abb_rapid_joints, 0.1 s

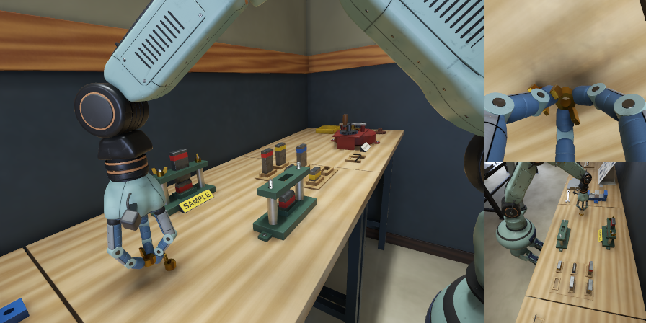R joints -28 26 93 -6 52 2, 445 244 900, 0 0 -100, 87 48 0, 13, tips 0 -15 145, 13 9 145, -11 6 145. Torso joints 208. Base. Camera 81 411 1160, 60 -75 -28, -79 -61 -9
MoveAbsJ [-28.1,25.8,93.4,-6.0,51.7,2.4], vmax, fine, tool0;
g_MoveTo 12.9;
Set_thumb [0.0,-15.1,145.2];
Set_index [12.9,8.6,145.4];
Set_middle [-11.2,6.2,144.6];
Set_torso [207.6];
Set_base [0.0,0.0,0.0];

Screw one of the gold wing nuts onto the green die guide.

MoveAbsJ [-25.0,18.4,99.0,-5.2,53.5,-1.2], vmax, fine, tool0;
g_MoveTo 0.0;
Set_thumb [0.0,2.9,135.2];
Set_index [-9.1,-7.4,129.4];
Set_middle [8.8,-4.8,130.6];
Set_base [0.0,0.1,0.0];
